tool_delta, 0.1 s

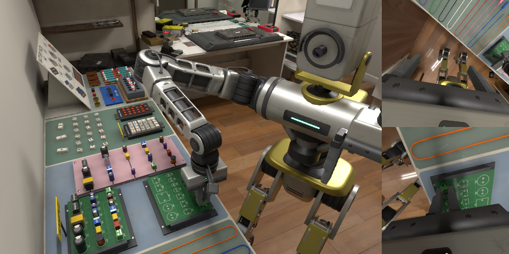R 34 596 506, 0 100 0, -92 0 -40, 13. L 265 313 274, 0 100 0, -75 0 66, 110. Base. Camera 639, 0 57 82, 100 0 0

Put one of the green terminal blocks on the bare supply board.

R500500501500500500487 L500500500 B500500500
